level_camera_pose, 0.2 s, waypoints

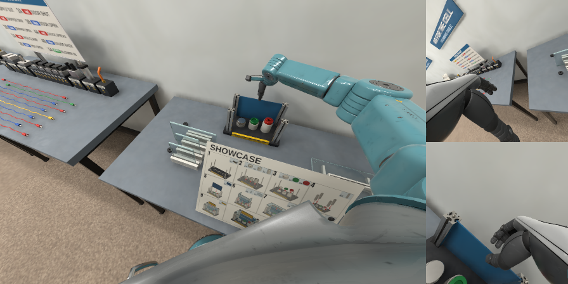R 240 421 627, 2 100 6, 31 -7 95, 23, tips 15 27 125, 24 66 125, 7 66 126. L -479 177 142, 0 100 0, 34 0 -94, 96, tips 15 12 123, 21 -106 124, 4 -106 125. Base. Head -20 52. Camera 1390, 0 79 62, 100 0 0
R560605407502600506531493595023t500500500i500500500m500500500 L380544285500600500534500406096t500500500i500500500m500500500 B500500500 E500500

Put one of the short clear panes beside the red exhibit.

R551602401502600506531493595023t500501500i500499500
